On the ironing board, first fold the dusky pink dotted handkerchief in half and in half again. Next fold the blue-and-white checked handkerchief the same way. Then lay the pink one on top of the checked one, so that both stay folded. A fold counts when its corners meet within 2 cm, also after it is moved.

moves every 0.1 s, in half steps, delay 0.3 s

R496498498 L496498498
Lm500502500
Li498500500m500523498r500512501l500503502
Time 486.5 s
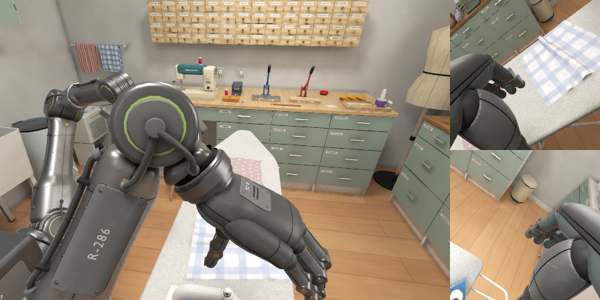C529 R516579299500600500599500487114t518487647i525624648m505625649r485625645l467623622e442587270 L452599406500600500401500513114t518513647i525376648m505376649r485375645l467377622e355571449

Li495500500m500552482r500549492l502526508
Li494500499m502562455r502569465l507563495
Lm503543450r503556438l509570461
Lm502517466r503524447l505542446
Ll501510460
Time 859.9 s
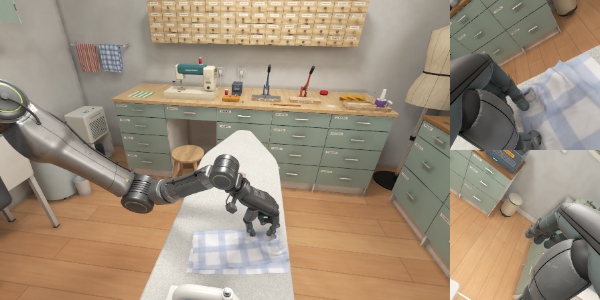C529 R516479299500600500599500487114t518487647i525624648m505625649r485625645l467623622e442488270 L532646374501600500400501495022t518472647i518416649m508448589r488452579l475454571e432629398

L507498499t500518499i500482499
L507498499t500517499i500483499
L507496499t500510499i500497501
L507496499t500497501i500507502
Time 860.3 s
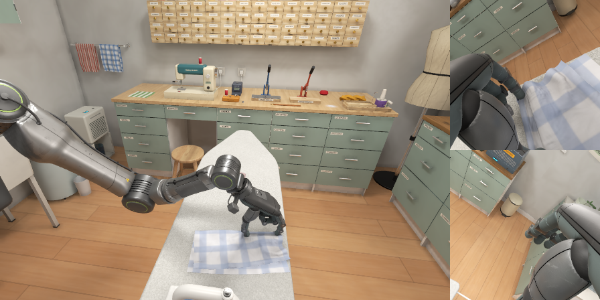C529 R516479299500600500599500487114t518487647i525624648m505625649r485625645l467623622e442488270 L533647374501600500400501495058t518496646i518393647m508448589r488452579l475454571e433629398

Lt500489502i500510502
L505496498t500489502
L507498499t500492501i500503500
L507498499t500494501
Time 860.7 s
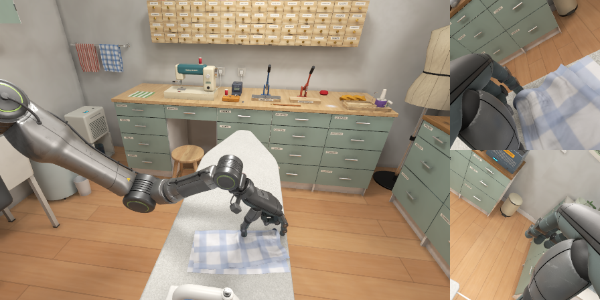C529 R516479299500600500599500487114t518487647i525624648m505625649r485625645l467623622e442488270 L535647374501600500400501495069t518505646i518388649m508448589r488452579l475454571e434628397

L507498499t500495501
L507498499
L507498499t500495500
L506500501
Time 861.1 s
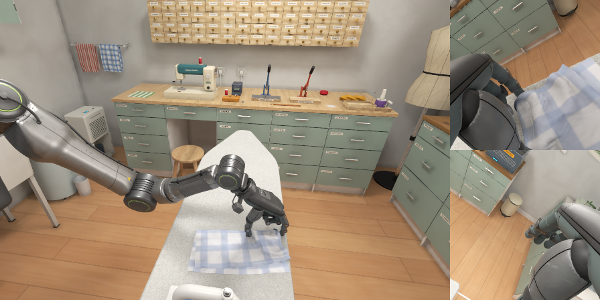C529 R516479299500600500599500487114t518487647i525624648m505625649r485625645l467623622e442488270 L536646374501600500400501495059t518497648i518393649m508448589r488452579l475454571e435627397

L506500501
L506498501
L507498499
L507498499t500498500
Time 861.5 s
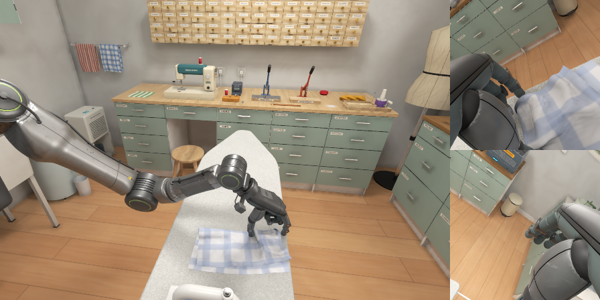C529 R516479299500600500599500487114t518487647i525624648m505625649r485625645l467623622e442488270 L537646374501600500400501495056t518495648i518393649m508448589r488452579l475454571e436626397

hold
L503496499t500499501
L500478500
L499458502
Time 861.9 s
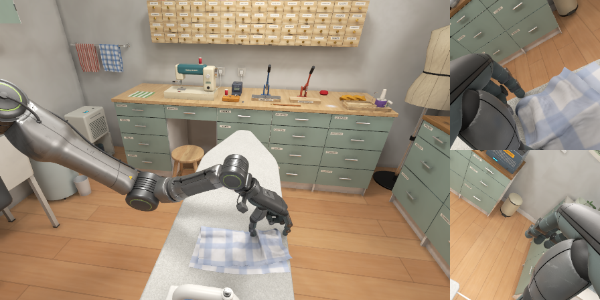C529 R516479299500600500599500487114t518487647i525624648m505625649r485625645l467623622e442488270 L539646375501600500400501495056t518495648i518393649m508448589r488452579l475454571e437626397

L501440512501508498500t499500500
L503436523500518500500t500502499
L505442537501528503500
L507452543501532503500
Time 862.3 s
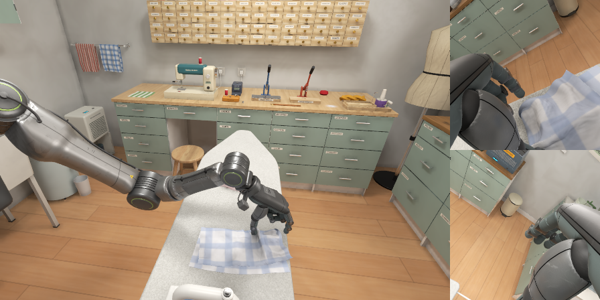C529 R516479299500600500599500487114t518487647i525624648m505625649r485625645l467623622e442488270 L539643375501600500400501495055t518494649i518393649m508448589r488452579l475454571e438625397

L507468534499526502500
L503480519
hold
hold
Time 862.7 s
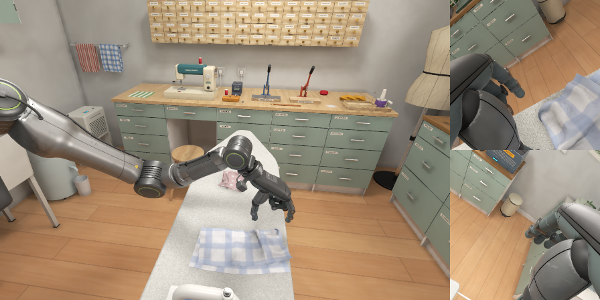C529 R516479299500600500599500487114t518487647i525624648m505625649r485625645l467623622e442488270 L540635380500600500400500509057t518496648i518393649m508448589r488452579l475454571e441619405

hold
hold
hold
hold
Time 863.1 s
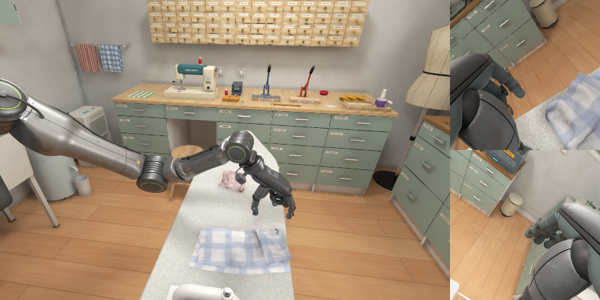C529 R516479299500600500599500487114t518487647i525624648m505625649r485625645l467623622e443488270 L541634382500600499401500513057t518496648i518393649m508448589r488452579l475454571e442616409

L497500501
hold
hold
hold
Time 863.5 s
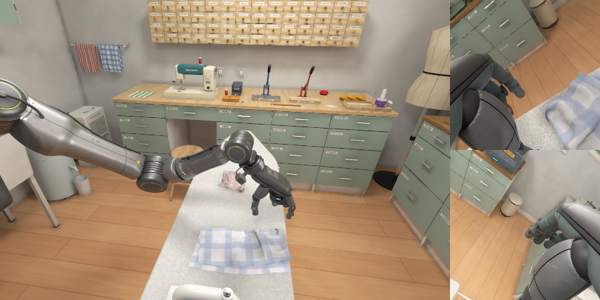C529 R516479299500600500599500487114t518487647i525624648m505625649r485625645l467623622e442488270 L541634382500600499401500513057t518496648i518393649m508448589r488452579l475454571e442616409

L497498497500510500500t500497500i500503500
L497498492500520500500t500493500i500507500
L499500488500532500500t500490500i500510500
L499500487501540498500t500489500i500510500
L499500487501546498500t500489500i500510500
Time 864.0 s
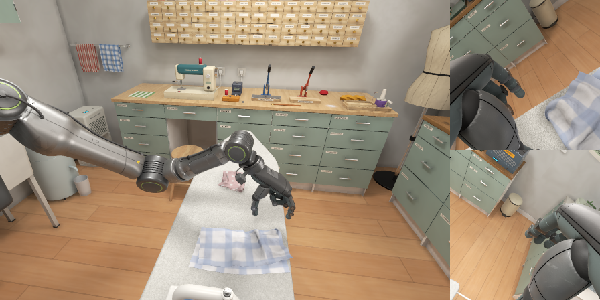C529 R516479299500600500599500487114t518487647i525624648m505625649r485625645l467623622e442488270 L541634382500600499401500514056t518495648i518394649m508448589r488452579l475454571e442616409

L499500487500550500500t500490500i500510500
L500500485500552500500t500490500i500511500
L500500485500552500500t500491500i500511500
L501500483500552500500t500491500i500511500
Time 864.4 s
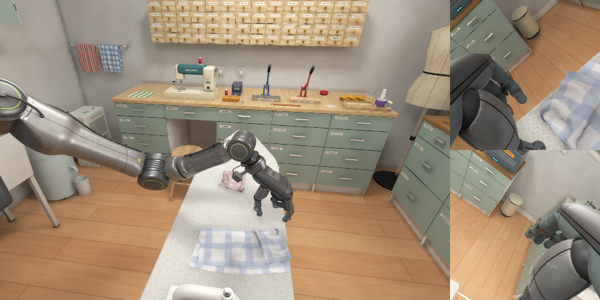C529 R516479299500600500599500487114t518487647i525624648m505625649r485625645l467623622e442488270 L541635381500600500405500532037t518482648i518407649m508448589r488452579l475454571e442615410

L500502485500552500500t500491500i500506500
L500500485498552499500t500492500i500504500
L500500485498552499500t500497500i500503500
L500500485500552500500t500501500i500501500r500500499
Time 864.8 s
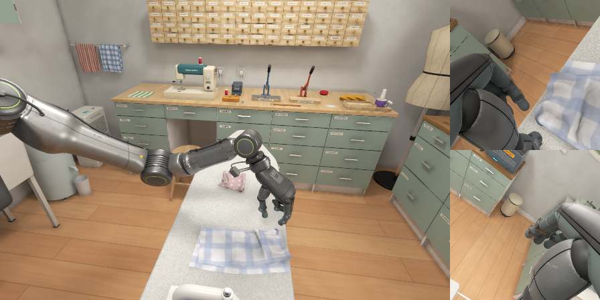C529 R516479299500600500599500487114t518487647i525624648m505625649r485625645l467623622e443488270 L541635379500600500418500557018t518470648i518421649m508448589r488452579l475454571e445611411

L500500485500552500500t500496499i500505499m500500499r500500498l500499499
L498502484500552500500t500499500i500501500m499500500r500500499l500499500
L498502484500552500500t500499500i500502500
L498502484500552500500t501494499i501506499m500500498r500500499l500500499
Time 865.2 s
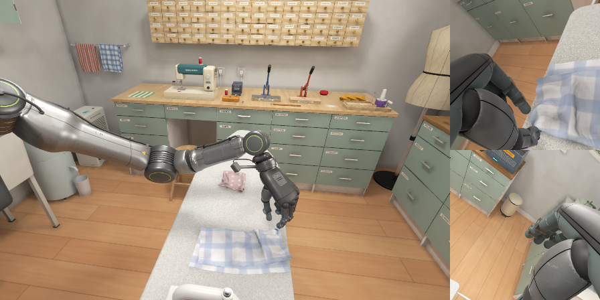C529 R516479299500600500599500487114t518487647i525624648m505625649r485625645l467623622e443488270 L542636376500600500437500578010t518464648i519425649m508448589r488452579l475454571e449607410

L498500484500552500500t501500500i500501500m501500500r500500501l500501500
L498500484500552500500t500501501i499497501m500500501
L499500487500550500500t499503501
L499502488500548500500
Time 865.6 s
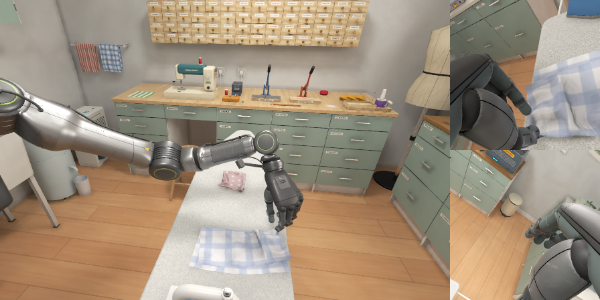C529 R516479299500600500599500487114t518487647i525624648m505625649r485625645l467623622e443488270 L542637374500600500462500592005t518461647i519429649m507448588r488452578l475453570e455601406

L498502490500544500500
L499508488500536500500
L497514488501526498500
L496524489500516500500
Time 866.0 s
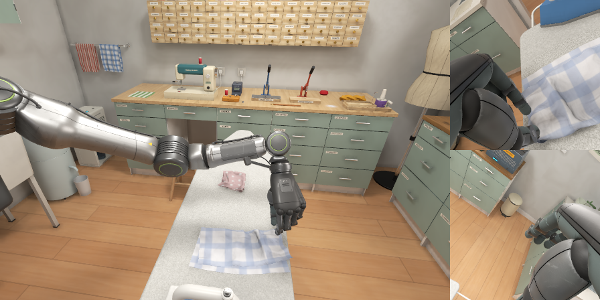C529 R516479299500600500599500487114t518487647i525624648m505625649r485625645l467623622e443488270 L543638372500600500488500599008t518462648i518426650m507448589r488452579l474454571e461593401

L494532493
L495536496
L495536498
L495526498
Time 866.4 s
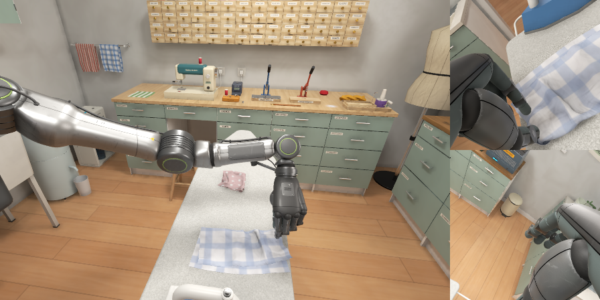C529 R516479299500600500599500487114t518487647i525624648m505625649r485625645l467623622e443488270 L543640371500600500505500600008t518462648i518426650m507448589r488452579l474454571e465587396

hold
hold
Li500499500
hold
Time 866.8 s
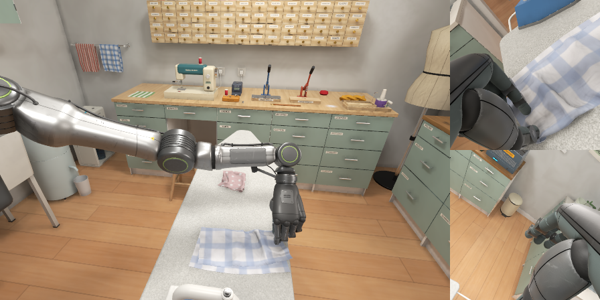C529 R516479299500600500599500487114t518487647i525624648m505625649r485625645l467623622e442488270 L543646371500600500506500600008t518462648i518426650m507448589r488452579l474454571e467585393

hold
L493502495t500502500i499498500
L492502492t500506500i499494500
L493502490t500510500i499489499
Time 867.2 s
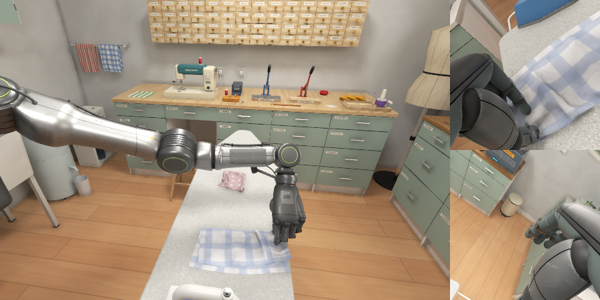C529 R516479299500600500599500487114t518487647i525624648m505625649r485625645l467623622e442488270 L543646371500600500506500600007t518462648i519426649m507448589r488452579l474454571e467585393

L493502490t500514500i499485499
L493502490t500518500i499482499
L493500490t501521499i500482499
L491500491t501522499i500488500
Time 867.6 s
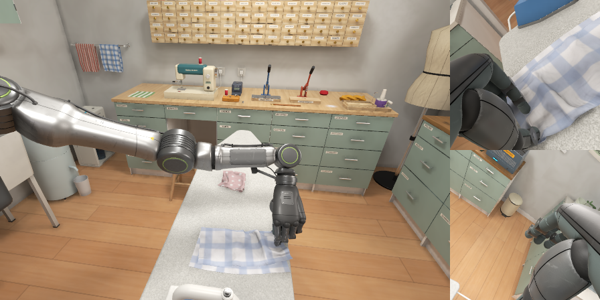C529 R516479299500600500599500487114t518487647i525624648m505625649r485625645l467623622e442488270 L543646370500600500506500600013t518466648i518422649m507448589r488452579l474454571e467585393

L491500491t500522499i500494501
L491500491t500520499i500496502
L491500490t500518498i500492501
L492500488t500510499i501486500
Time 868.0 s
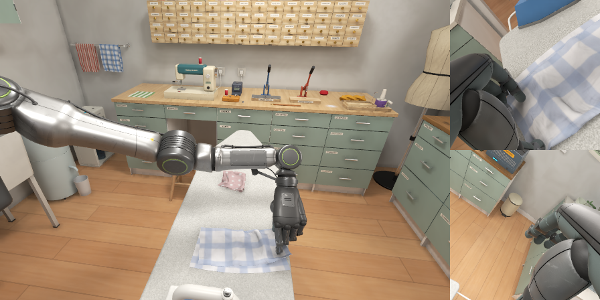C529 R516479299500600500599500487114t518487647i525624648m505625649r485625645l467623622e442488270 L543647369500600500506500600044t518486647i518401648m507448589r488452579l474454571e467586392

L492500488t502500502i501483499
L494500489t502495503i501485499
L494498489t499495502i501490499
L493496490t498497501i500496499
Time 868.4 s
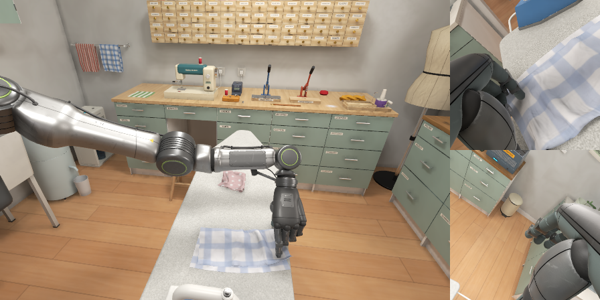C529 R516479300500600500599500487114t518487647i525624648m505625649r485625645l467623622e442488270 L543646368500600500506501600070t518509645i518393649m507448589r488452579l474454571e466587392

L492496488i500500499
Lt499498500i500502500
L494498489t499498500i500505501
L494496489t499498500i499506501
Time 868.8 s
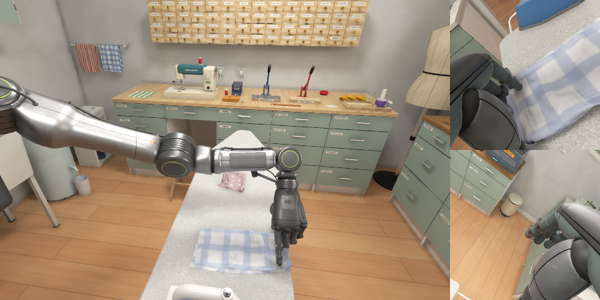C529 R516479299500600500599500487114t518487647i525624648m505625649r485625645l467623622e443488270 L543647366500600500506500600074t519504648i519378648m507448589r488452579l474454571e466587391

L494496489t499498500i499506501
L494498489
L493498490t501500500i500503501
L493498490t501501500
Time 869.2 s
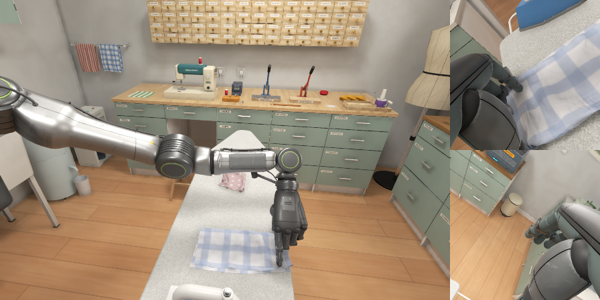C529 R516479299500600500599500487114t518487647i525624648m505625649r485625645l467623622e442488270 L543647365500600500506500600070t518503648i518382649m507448589r488452579l474454571e466588391

L494498489
L494500489
L494500489
L494500489503500499500i500498499
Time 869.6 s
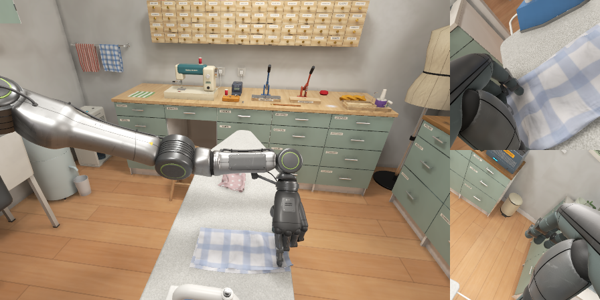C529 R516479299500600500599500487114t518487647i525624648m505625649r485625645l467623622e442488270 L543647364500600500506500600067t518502648i518387650m507448589r488452579l474454571e466588390

L492500488
L492500488i500497499
L494500489i500496500
hold
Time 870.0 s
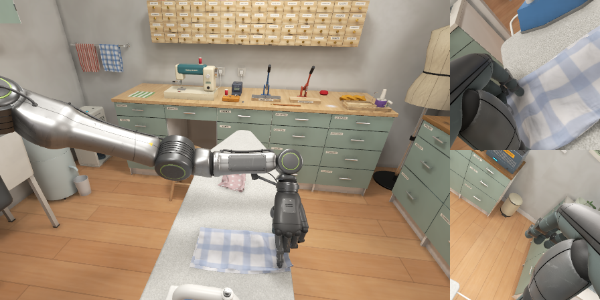C529 R516479299500600500599500487114t518487647i525624648m505625649r485625645l467623622e443488270 L543646362500600499506501600067t518503648i518389650m507448589r488452579l474454571e466589390

L496496494i500497500
L495478496
L495460498500498500500
L497450503500490500500
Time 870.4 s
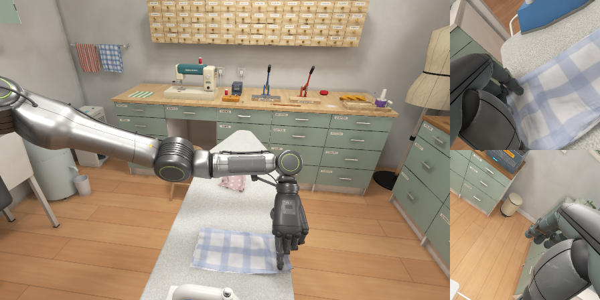C529 R516479299500600500599500487114t518487647i525624648m505625649r485625645l467623622e442488270 L542647361500600500506500600068t518503648i518386649m507448589r488452579l474454571e465590389

L496452509500480500500i500501500
L498466510500468500500
L499480508500458500500
L499488506500450500500
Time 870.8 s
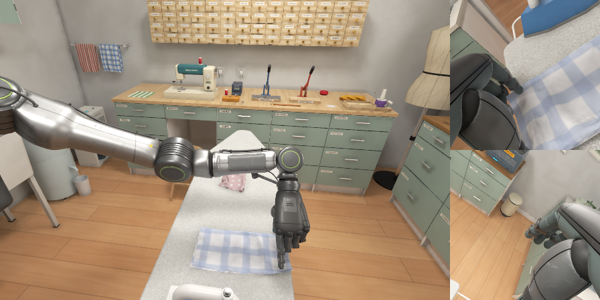C529 R516479299500600500599500487114t518487647i525624648m505625649r485625645l467623622e442488270 L543643361500600500505500600069t518503648i518384649m507448589r488452579l474454571e465590390

L499492506500448500500
L499492508500446500500
L500490509500446500500
L500492511498446499500
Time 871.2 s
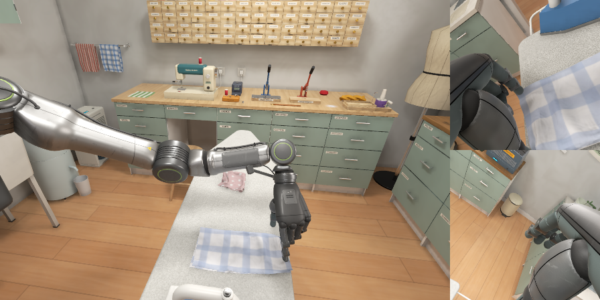C529 R516479299500600500599500487114t518487647i525624648m505625649r485625645l467623622e442488270 L543639362500600500486500599068t518503648i518385649m507448589r488452579l474454571e461596395

L500492511499448497500
L500494509499448497500
L500494509501448498500
L500494509500448500500
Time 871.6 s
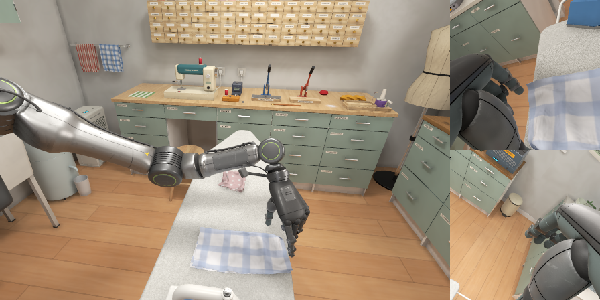C529 R516479299500600500599500487114t518487647i525624648m505625649r485625645l467623622e442488270 L543638364499600500458499591068t518503648i518385649m507448589r488452579l474454571e455603400

L502492510500448500500
L501492512500448500500
L502492510500446500500
L502492510501446498500
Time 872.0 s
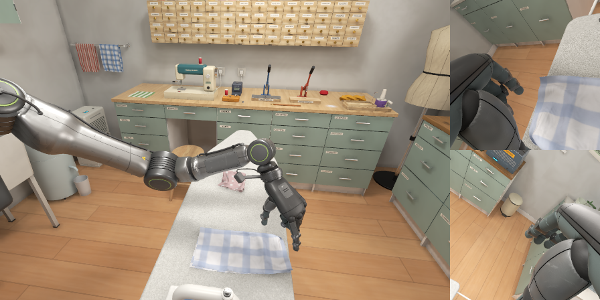C529 R516479299500600500599500487114t518487647i525624648m505625649r485625645l467623622e442488270 L544637366500600500434500575068t518503648i518385649m507448589r488452579l474454571e451609402

L500494509501446498500
L501492512501448498500
L500494511500448500500
L500494511500448500500
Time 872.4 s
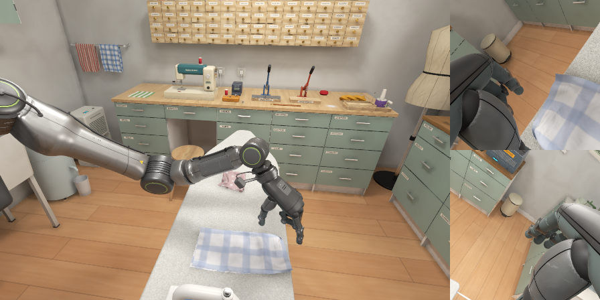C529 R516479299500600500599500487114t518487647i525624648m505625649r485625645l467623622e442488270 L544636368500600500415500553068t518503648i518385649m507448589r488452579l474454571e448613402

L500494509500448500500
L502492510502452501500
L501494507502458501500
L500494504503472499500
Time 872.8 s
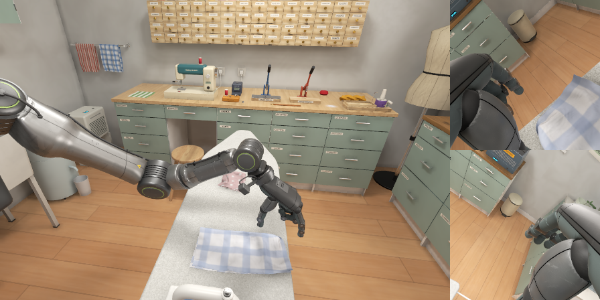C529 R516479299500600500599500487114t518487647i525624648m505625649r485625645l467623622e442488270 L545636370500600499404500527068t518503648i518385649m507448589r488452579l474454571e446616400

L499496502501484498500
hold
hold
hold
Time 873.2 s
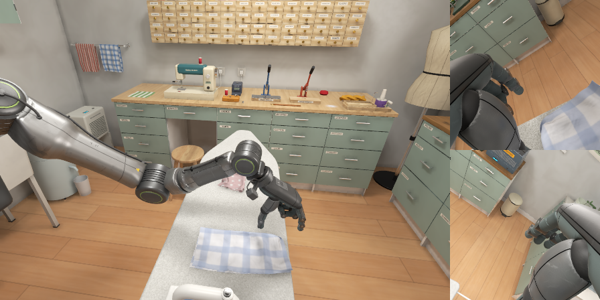C529 R516479299500600500599500487114t518487647i525624648m505625649r485625645l467623622e442488270 L546635371500600499400500504068t518503648i518385649m507448589r488452579l474454571e446617396

hold
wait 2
L496496498
hold
L497496497
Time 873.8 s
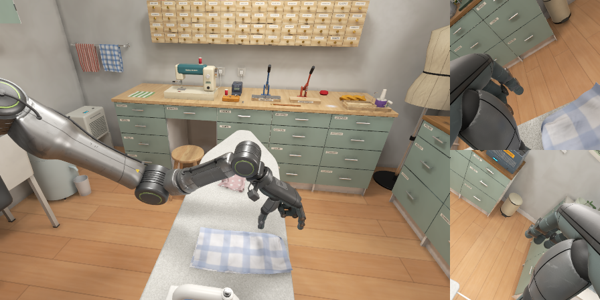C529 R516479299500600500599500487114t518487647i525624648m505625649r485625645l467623622e442488270 L546635371500600500400500501068t518503648i518385649m507448589r488452579l474454571e445618396

hold
L497496497
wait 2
L495500491t500496500i500503500
L494504484t500492500i500507500
L493508477500502500500t500490500i500509500
L492508473t500490500i500510500
L492508473t500489500i500510500
L492508473t500489500i500510500
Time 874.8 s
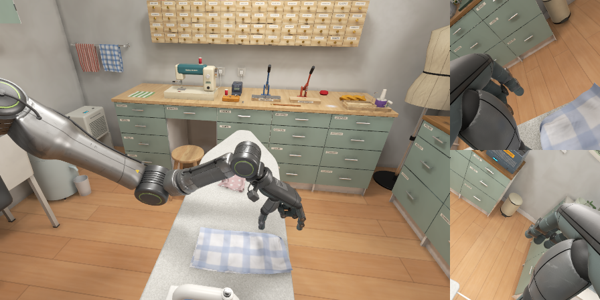C529 R516479299500600500599500487114t518487647i525624648m505625649r485625645l467623622e442488270 L545635370500600499400500501062t518499648i518389649m507448589r488452579l474454571e445618395

L492510473500502500500t500497500i500505500
L492510473t500497500i501504500m500500499r500500499
L492510474t500501500i500501500r500499500
L492510473502502501500t500497500i500504500r500499500
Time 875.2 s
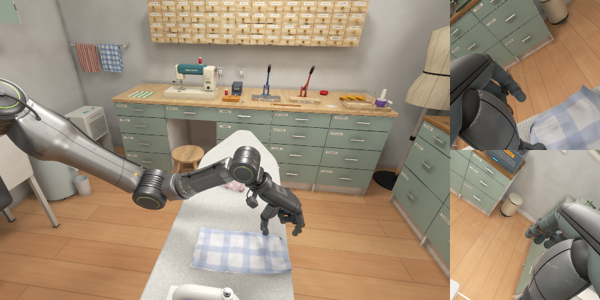C529 R516479299500600500599500487114t518487647i525624648m505625649r485625645l467623622e442488270 L545637367500600500400500502042t518485648i518403649m507448589r488452579l474454571e445619392

L491508472t500498500i500503500r500500501
L491508472500502500500t500493499i500508499m500500498r500500498l501499499
L492508474500502500500t500498500i500501500m500500501r500501500l501500500
L492510474t500498500i500503500m500500501
